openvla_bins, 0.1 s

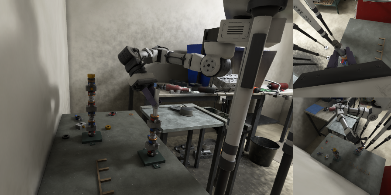R 35 16 607, 50 83 -24, -62 16 -77, 25. Base. Camera 1167, 8 -97 -25

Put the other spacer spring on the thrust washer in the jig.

127 133 130 128 128 128 0 128 128 128
